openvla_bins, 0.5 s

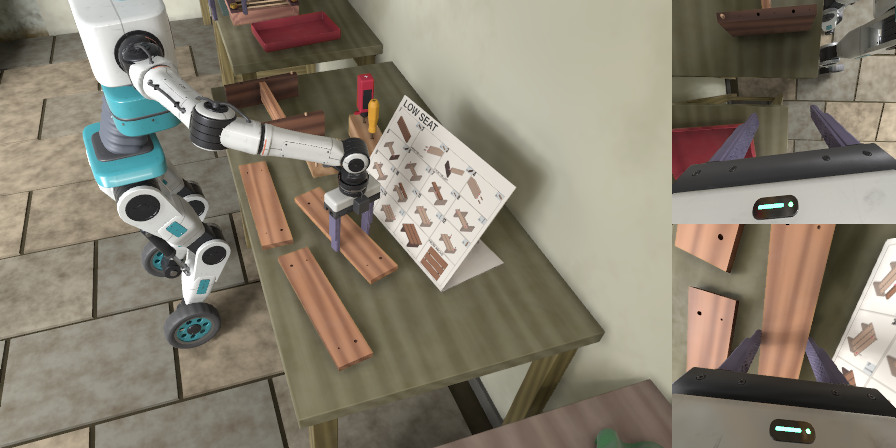R 36 35 1335, -1 70 71, 82 -40 41, 80. L -365 -726 1848, 4 78 62, -90 30 -32, 97. Base. Camera 998, 0 -71 -70

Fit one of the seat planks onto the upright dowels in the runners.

96 48 156 174 116 150 131 147 140 96 62 151 109 193 128 128 128
